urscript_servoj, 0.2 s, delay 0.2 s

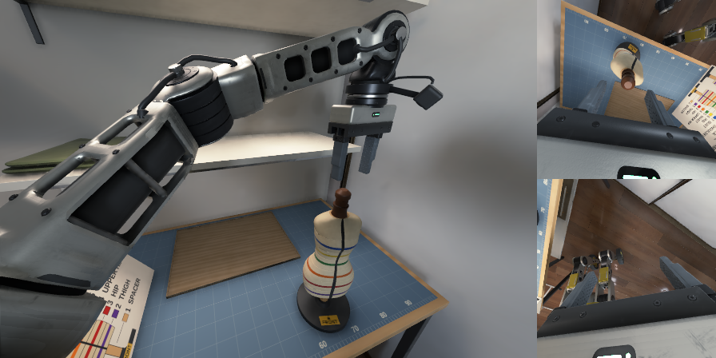R joints 150 85 -124 129 -70 107 -135, 288 -337 1061, 0 0 -100, 0 -100 0, 110. L joints 119 10 -93 59 -66 106 -74, 495 54 1177, 0 0 -100, -81 58 0, 68. Torso joints 398. Base. Head 28 24. Camera 122 43 1306, 81 43 -41, 47 -88 0
servoj([2.6112, 1.4881, -2.1710, 2.2489, -1.2299, 1.8603, -2.3560]) # right
rq_move(0) # right
servoj([2.0837, 0.1786, -1.6277, 1.0238, -1.1493, 1.8577, -1.2991]) # left
rq_move(98) # left
set_torso([0.398])
set_base([0.000, 0.000, 0.0000])
set_head([0.4891, 0.4174])

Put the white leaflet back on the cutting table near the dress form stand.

servoj([2.6177, 1.4982, -2.1661, 2.2582, -1.2276, 1.8688, -2.3516]) # right
servoj([2.0882, 0.1872, -1.6245, 1.0440, -1.1474, 1.8560, -1.2862]) # left
set_base([-0.025, 0.000, 0.0000])
set_head([0.4896, 0.4193])
